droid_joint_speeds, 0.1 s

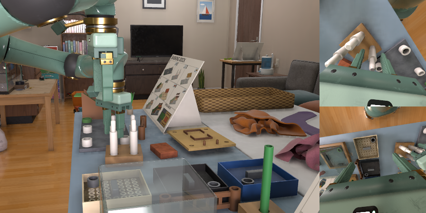R joints 125 53 -93 124 -110 116 -147, 416 -209 240, 0 0 -100, 0 100 0, 110. L joints 85 14 -77 96 116 -124 150, 480 15 78, -1 0 -100, -46 89 0, 46. Torso joints 222. Base. Camera 306 -917 360, 31 93 -21, 95 -32 0

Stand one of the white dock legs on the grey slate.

[0.00, 0.00, 0.00, 0.00, 0.00, 0.00, 0.00, 0.00, 0.01, -0.01, 0.00, -0.02, 0.01, 0.00, -0.01, 0.94, 0.000, 0.000, 0.000, 0.00]
